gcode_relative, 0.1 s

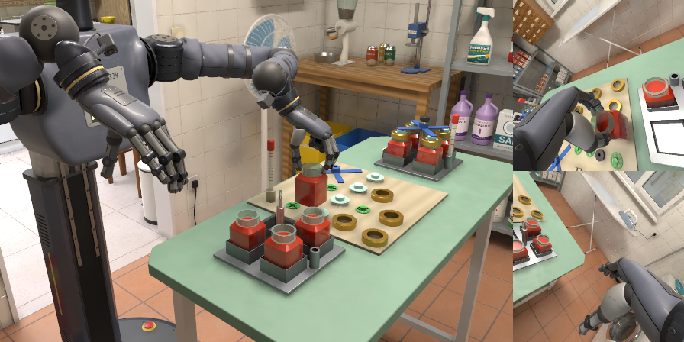R 489 -224 287, 0 0 -100, 94 34 0, 96, tips 15 -12 123, 21 106 124, 4 106 125, -13 107 122, -28 104 102. L 510 241 145, 1 0 -100, -94 -34 -1, 40, tips 15 -18 124, 24 -73 125, 6 -73 125, -10 -43 56, -22 -42 51. Base. Camera 990 -634 557, -54 74 -39, 81 59 -1

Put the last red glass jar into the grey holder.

T2 G91 G1 X-5.3 Y-23.5 Z-0.2 A0.0 B0.0 C0.0 S25.5
